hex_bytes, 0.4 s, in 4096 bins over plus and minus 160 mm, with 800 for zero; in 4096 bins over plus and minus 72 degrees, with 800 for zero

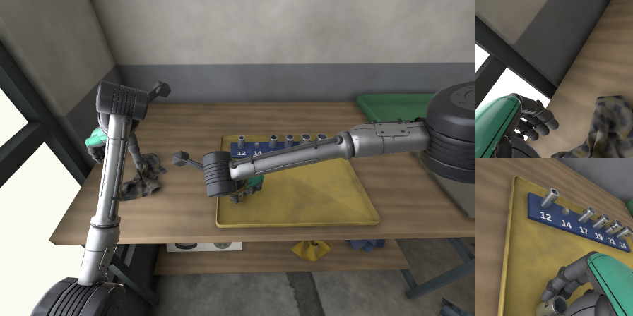R 4 463 333, -1 100 0, 46 0 89, 14, tips 14 32 125, 24 61 126, 6 61 125, -10 40 64, -21 39 57. L -270 374 377, -1 100 0, 87 1 -49, 60, tips 15 -9 124, 21 -84 126, 4 -85 125, -12 -85 122, -28 -87 109. Base. Head -1 39. Camera 488, 0 70 71, 100 0 0

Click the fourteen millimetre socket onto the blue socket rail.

818863630800800800FFF8008008008057F87F08057F57F38027FD7C47F98087D68008008008008008005F9800800800800800800800800800800800800800800800800800800800800
